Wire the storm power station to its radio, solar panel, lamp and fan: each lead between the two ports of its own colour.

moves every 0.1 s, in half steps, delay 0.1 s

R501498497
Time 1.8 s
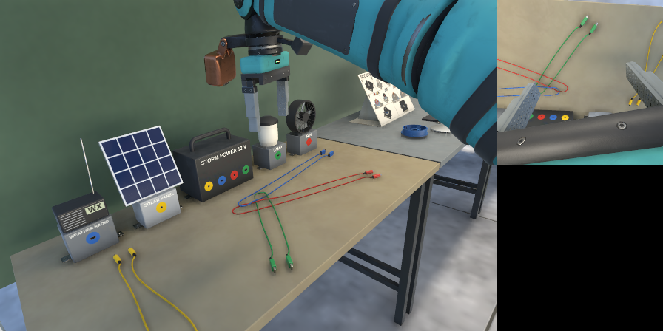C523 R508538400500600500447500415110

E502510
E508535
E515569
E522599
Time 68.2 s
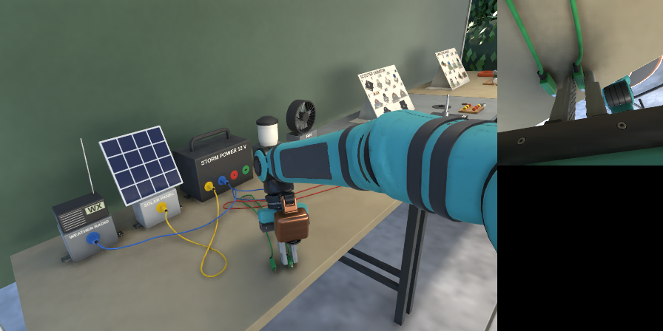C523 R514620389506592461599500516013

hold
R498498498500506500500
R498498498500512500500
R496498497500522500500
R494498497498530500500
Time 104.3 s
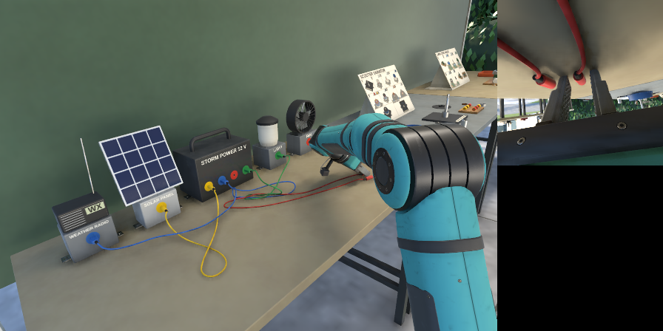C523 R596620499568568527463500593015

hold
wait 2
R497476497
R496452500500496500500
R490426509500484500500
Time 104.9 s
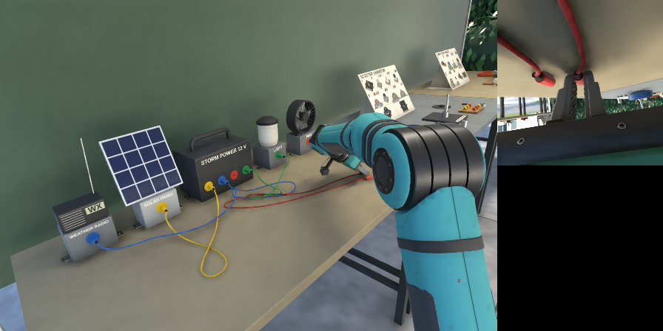C523 R596619500568568527463500593011

R487414523500470500500
R486414533502460501500
R486422538502456501500
R484430539502454501500
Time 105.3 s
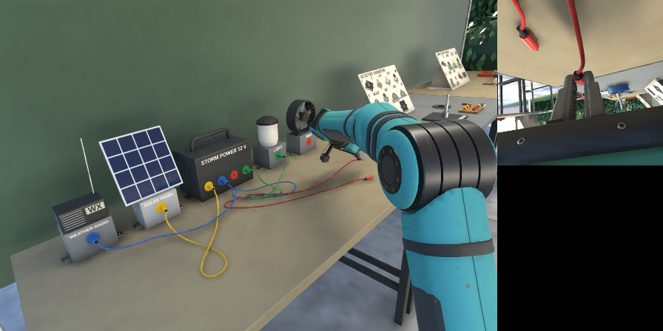C523 R594605504563568538448501585011

R482438541502454501500
R480448545503454500500
R480458549503454500500
R480466551501454499500
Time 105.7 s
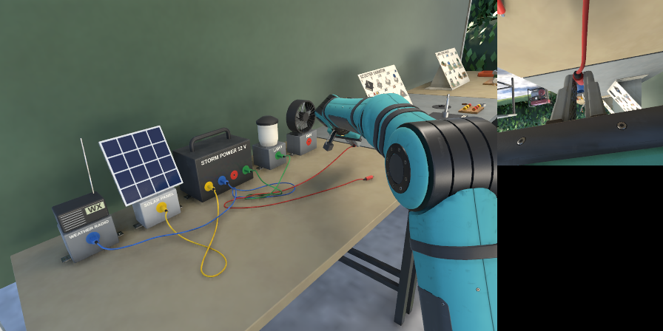C523 R590595512550568554426500568011

R478472551500452500500
R477478552501452502500
R475484554501452502500
R477488554503454501500
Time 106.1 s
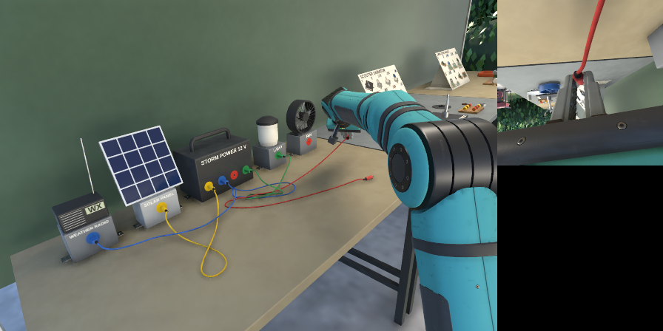C523 R586591521533568565410501544011

R475492555503454501500
R473494555503454501500
R475498555501454502500
R475500553500454502500
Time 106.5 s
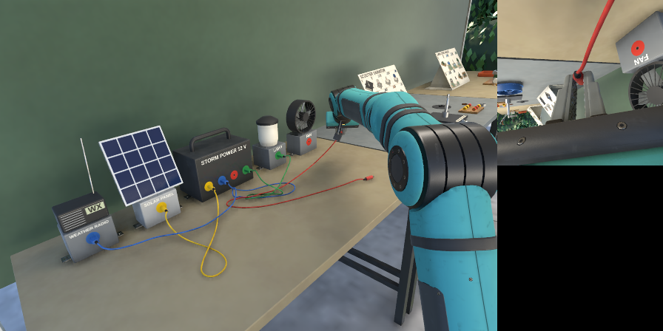C523 R581590531514568572402501518011

R476504552500452502500
R474506550502452500500
R475510550502452500500
R475516549502454502500
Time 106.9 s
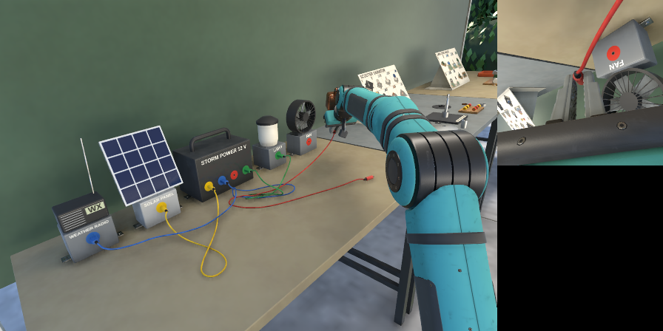C523 R577591541493568573400501490011

R475522547500454502500
R477530544500454502500
R477538539499452502500
R478546537501452503500
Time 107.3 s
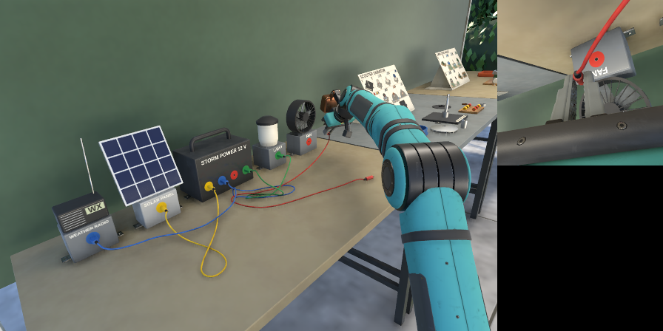C523 R572596549474568568407501463011

R479554534502454501500
R477556535502458501500
R474552535500464500500
R470536535499476502500
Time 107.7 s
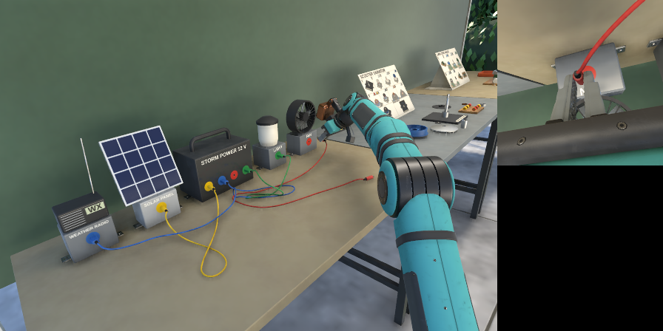C523 R568605556456568559420501440011

R472520532
R480506520
R491500508502498501500
hold
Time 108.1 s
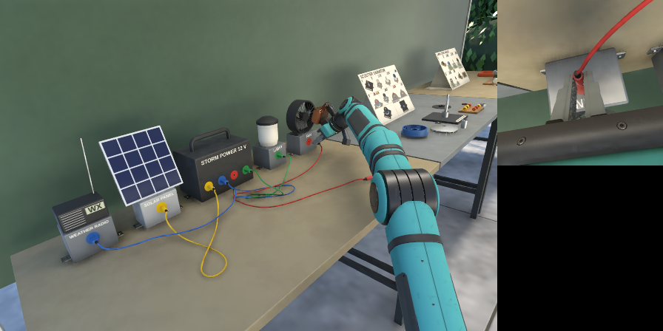C523 R564609561452568555425500434011

hold
hold
R500498500
R497498503
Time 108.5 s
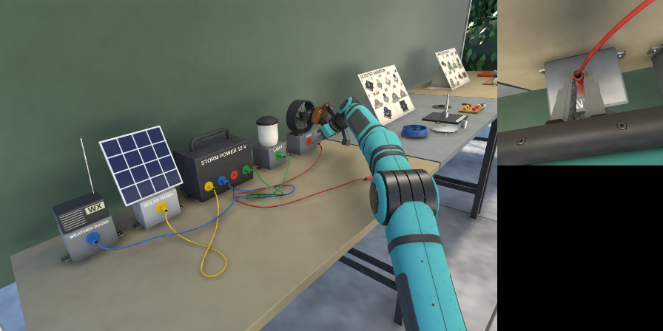C523 R564610561451568555425500433011

R495498506499500499500
R492498506
R491496508
R492496506
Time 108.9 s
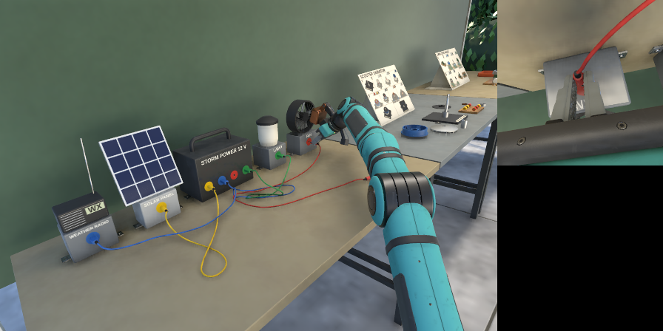C523 R563610563452569554425500433011

R491496508
R492496506501500501500
R491496508
R489498509
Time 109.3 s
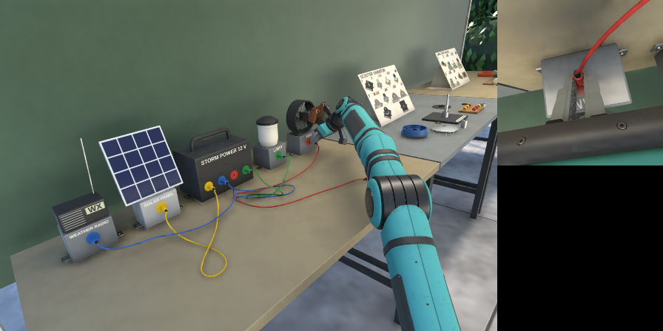C523 R562610564451568554425500433011

R488498511
R487498512504500501500
R486500512
R489500509
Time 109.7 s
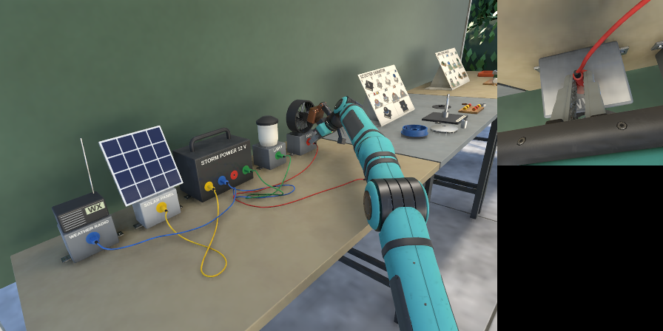C523 R560610566451568554426500433011

hold
hold
R497498500501502501500
R504496496500502500500
R505496494
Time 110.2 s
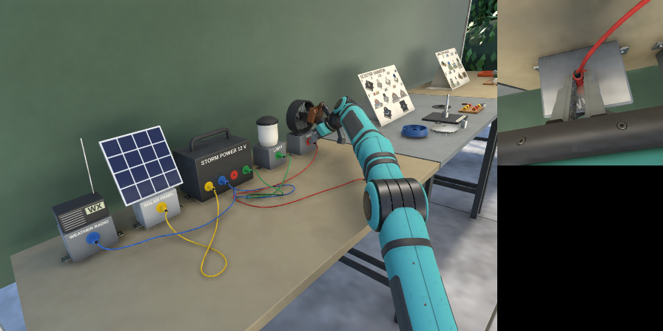C523 R560610566451568554426500433011

hold
hold
hold
R501496496500500500515
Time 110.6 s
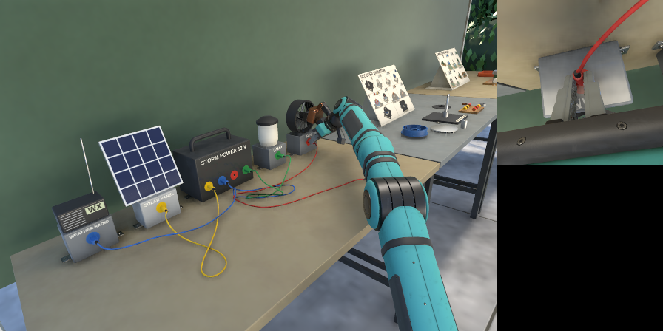C523 R560610566452568555425500434011

hold
R500496497
hold
hold
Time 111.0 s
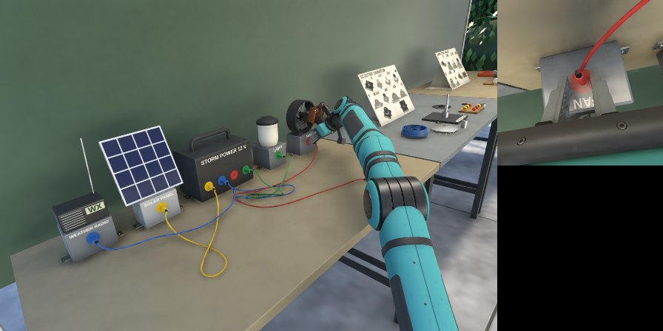C523 R561610566452568555425500434026

hold
R500496497
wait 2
R506476490
R513456479500502500504
R522434463500514500500
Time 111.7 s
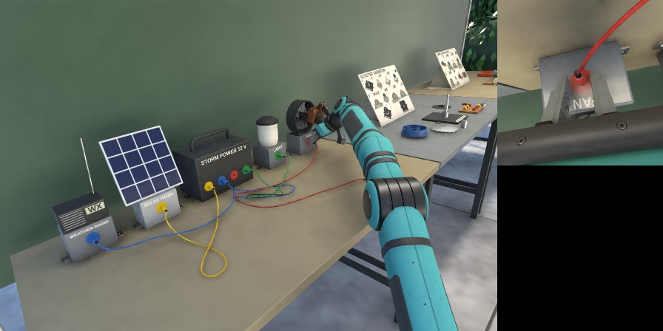C523 R561609566452569554425500434026

R526426449500526500500
R527428439500538500500
R526442437501544498500
R525458438501546498500
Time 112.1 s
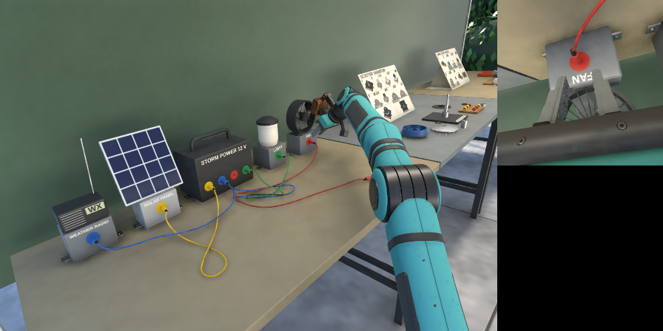C523 R565598558459569560417500444030

R526468436501546498500
R526476433501546498500
R526480431501546498500
R525484430501548498500
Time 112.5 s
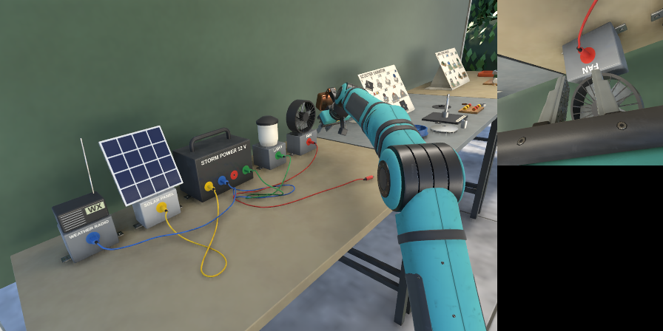C523 R569592548477568569405500469030

R526488430500548500500
R527492430500548500500
R528492428500546500500
R528494427500546498500
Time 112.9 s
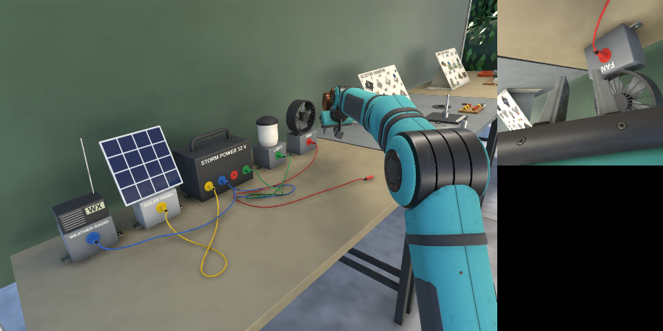C523 R574591536498568573400500497030

R529496427500546498500
R528500427500548498500
R526504428500548500500
R525508428500548500500
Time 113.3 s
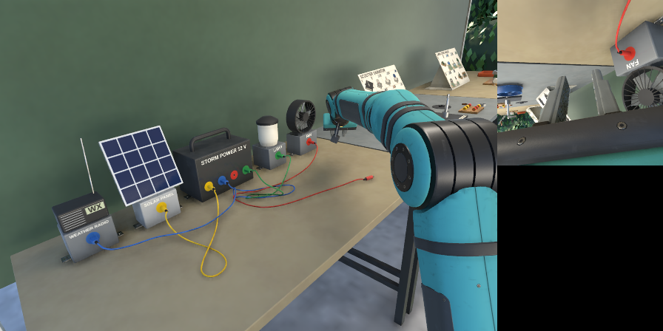C523 R579590523518568571403500524030

R527512428500546500500
R527516428499546498500
R524520430499548498500
R523526431499548498500
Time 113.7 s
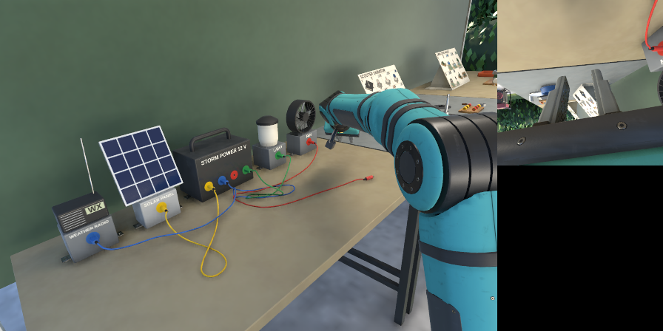C523 R583593511536568564413499550030

R524532433500548500500
R523538433498548501500
R521544434497548500500
R520548436497546500500
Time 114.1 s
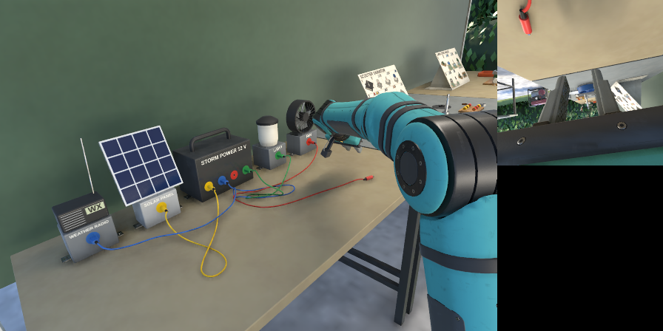C523 R587598500553568551431499572030

R520550441498544499500
R516544450498536499500
R512536462498528499500
R506520476498518499500
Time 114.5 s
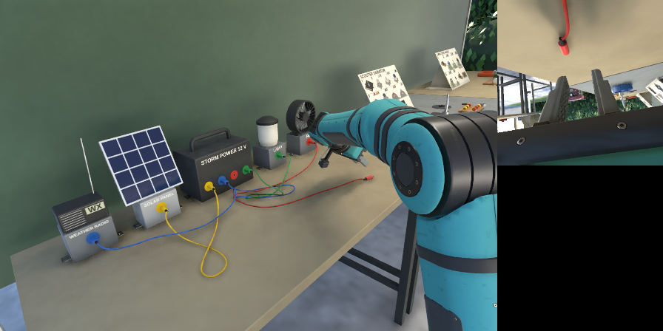C523 R590607490564568536452499588030

hold
hold
hold
R506510501
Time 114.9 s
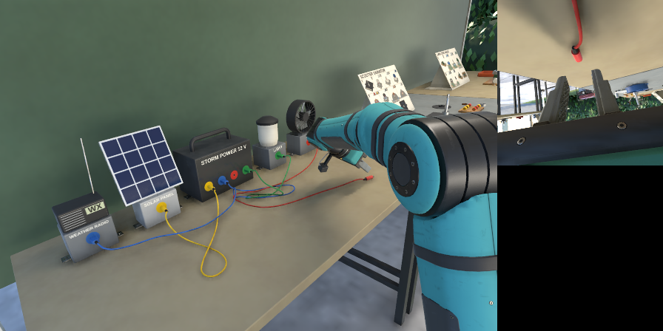C523 R591610487567568530459500591030

R514522502
R524538506
R527544508
R523540508
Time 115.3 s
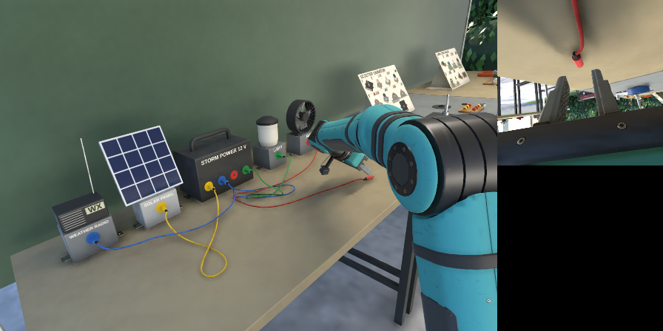C523 R593614488567568530459500591030

R517532506
R508518501
R504508500501500503500
hold
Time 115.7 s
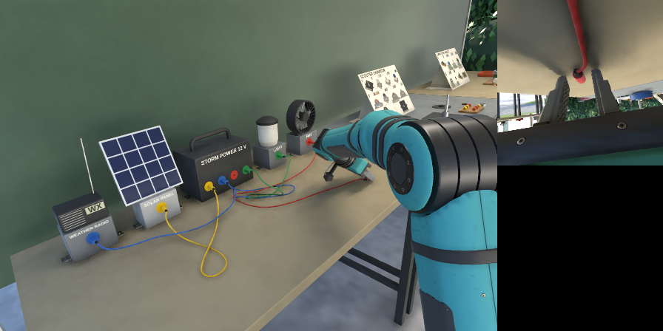C523 R596620489567568530459500591030

R502496496500500500470
hold
hold
hold
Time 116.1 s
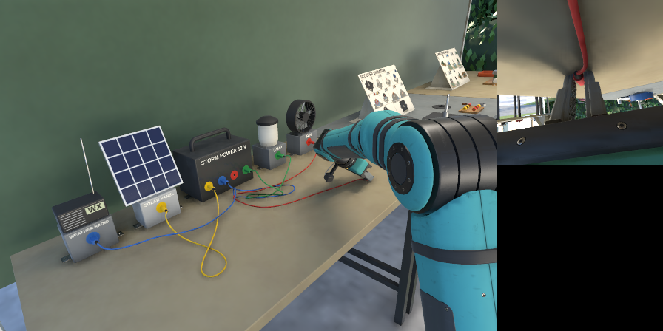C523 R596621489567568530459500591011

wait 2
R497476497
R491454496502496501500
R473428497502486501500
R454414499500472500500
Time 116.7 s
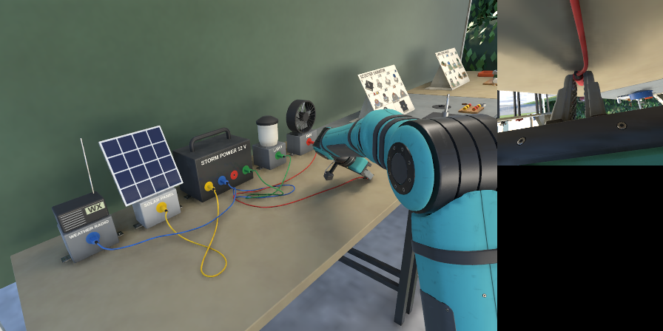C523 R596618489566568530458500591011

R438408499500462500500
R429414500500458500500
R425424500502456501500
R418438500502456501500
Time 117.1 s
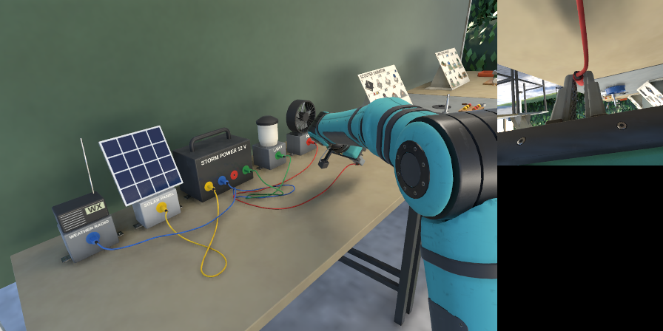C523 R586603489560568542442501581011

R416450498502454501500
R414460498501454501500
R411468498501454501500
R406476498501454502500
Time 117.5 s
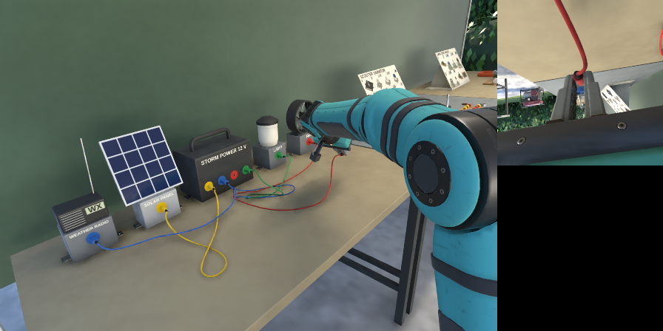C523 R571594490546568557422500563011

R406482497500454500500
R404486495500454500500
R402490496501454502500
R402492494501454502500
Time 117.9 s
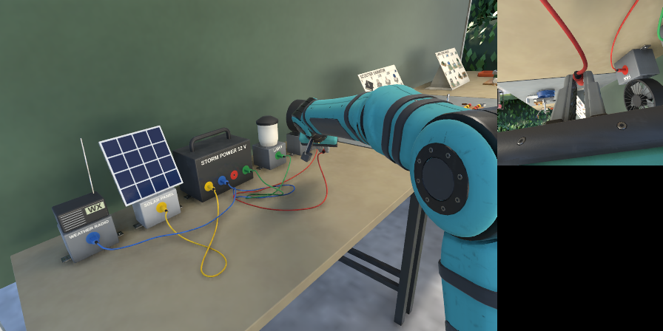C523 R555591490529568567408501539011

R401494494501454502500
R399498494501454502500
R401502493500454502500
R400504492500454502500
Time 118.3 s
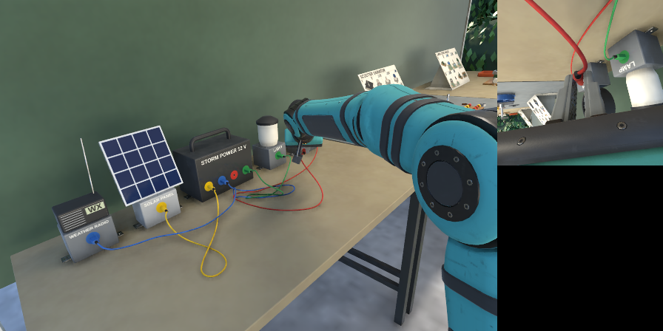C523 R537590489509568573401500512011

R401508492500454502500
R402510493500454502500
R404516492500454500500
R404520492500454500500
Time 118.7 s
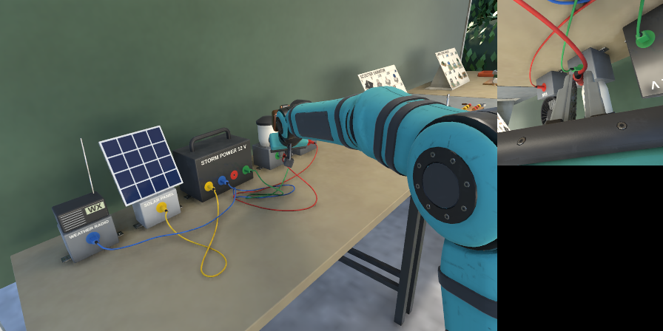C523 R520591488489568572401500485011

R406528489500454502500
R407536489499454502500
R412548489499454502500
R415558490499454502500
